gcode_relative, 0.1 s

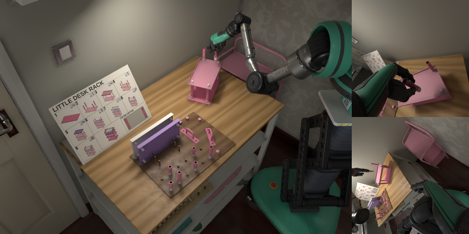R 306 -50 255, -49 86 -13, 64 26 -72, 96, tips 15 -12 123, 21 106 124, 4 106 125, -13 107 122, -28 104 102. L 446 522 239, 2 0 -100, -14 -99 0, 7, tips 16 -38 123, 24 -60 125, 7 -61 125, -10 -42 56, -22 -42 51. Base. Camera -848 728 1152, 68 0 -74, 0 -100 -1

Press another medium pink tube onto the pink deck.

T2 G91 G1 X15.2 Y-8.6 Z-9.8 A0.5 B0.1 C0.2 S0.0
